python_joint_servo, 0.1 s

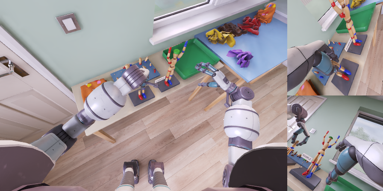R joints 9 21 21 89 116 -69 -88, 593 -353 901, 56 66 -50, 33 38 87, 119, tips 21 -14 152, 30 130 154, 6 130 154. L joints 31 24 -46 121 7 -88 42, 545 4 870, 0 2 -100, -98 17 1, 11, tips 21 -43 153, 34 -73 155, 9 -75 155. Torso joints 546. Base. Camera 123 1 1506, 47 0 -88, 1 -100 0
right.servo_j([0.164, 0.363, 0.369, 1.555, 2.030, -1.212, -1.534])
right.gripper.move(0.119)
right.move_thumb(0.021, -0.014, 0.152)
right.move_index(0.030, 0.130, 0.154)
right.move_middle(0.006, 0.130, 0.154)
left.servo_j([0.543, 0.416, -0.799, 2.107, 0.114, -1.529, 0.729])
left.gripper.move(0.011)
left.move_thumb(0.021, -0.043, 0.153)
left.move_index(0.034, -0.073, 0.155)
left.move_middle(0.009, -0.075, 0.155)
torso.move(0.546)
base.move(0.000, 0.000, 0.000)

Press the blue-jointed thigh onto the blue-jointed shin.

right.move_middle(0.006, 0.130, 0.155)
left.servo_j([0.539, 0.417, -0.800, 2.101, 0.111, -1.520, 0.730])
left.gripper.move(0.000)
left.move_thumb(0.023, -0.059, 0.148)
left.move_index(0.032, -0.064, 0.152)
left.move_middle(0.009, -0.066, 0.151)
